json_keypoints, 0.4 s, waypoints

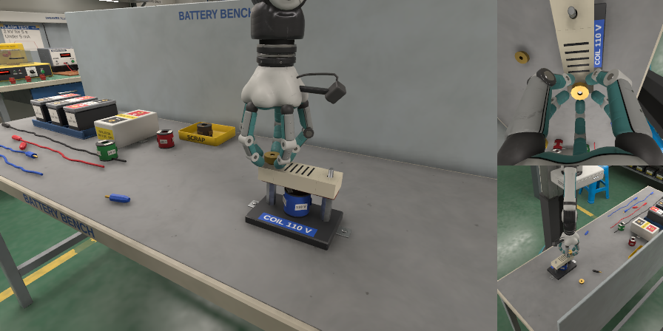R 491 -365 937, 0 1 -100, -59 81 1, 39, tips 0 -27 147, 27 -9 146, 17 23 146, -16 22 146, -26 -8 146. Base. Camera 95 -588 1128, 74 52 -42, 57 -82 -1
{"arm": {"points": [491.1, -365.5, 1057.0, 508.3, -388.8, 936.8, 473.5, -340.6, 937.2], "thumb": [0.0, -27.4, 146.6], "index": [26.5, -8.5, 146.4], "middle": [16.6, 22.8, 146.4], "ring": [-16.1, 22.4, 146.3], "little": [-26.3, -8.4, 146.3]}, "base": [0.0, 0.0, 0.000]}

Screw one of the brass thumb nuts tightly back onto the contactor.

{"arm": {"points": [491.3, -365.6, 1056.7, 499.6, -379.0, 936.7, 484.0, -351.4, 936.7], "thumb": [0.0, -17.7, 146.7], "index": [17.1, -6.1, 146.7], "middle": [10.6, 15.1, 146.7], "ring": [-10.9, 14.7, 146.5], "little": [-17.0, -6.0, 146.6]}, "base": [0.1, -0.1, 0.000]}
